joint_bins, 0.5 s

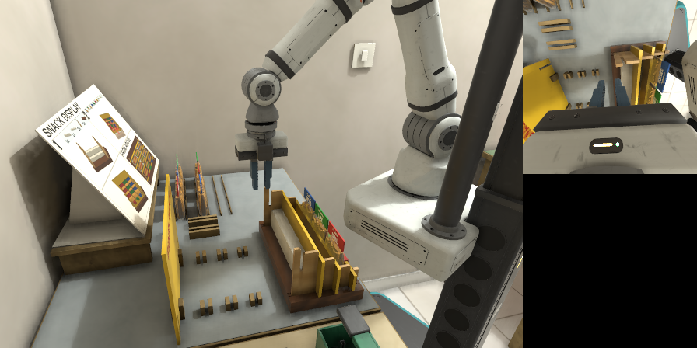R joints -67 19 115 1 46 91, 236 423 176, -1 1 -100, -42 -91 0, 18. Torso joints 495. Base. Camera -288 836 537, 70 -55 -45, -62 -79 0

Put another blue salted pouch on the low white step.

163 160 79 126 145 94 53 128 128 128 128
